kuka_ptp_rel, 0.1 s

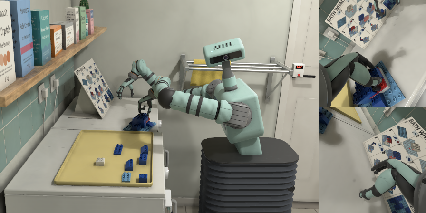R joints 65 48 17 73 99 -129 17, 640 -414 926, -1 0 -100, 86 51 -1, 64, tips 13 1 104, 18 78 105, 3 78 105. L joints 117 17 -76 85 92 -97 110, 523 -164 907, 0 0 -100, -96 27 0, 15, tips 13 -20 104, 13 -58 105, 5 -37 58. Torso joints 125. Base. Camera 497 1695 1527, -3 -95 -30, -100 2 4

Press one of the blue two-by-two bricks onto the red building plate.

R: GRIP(64.3)
L: GRIP(0.6)
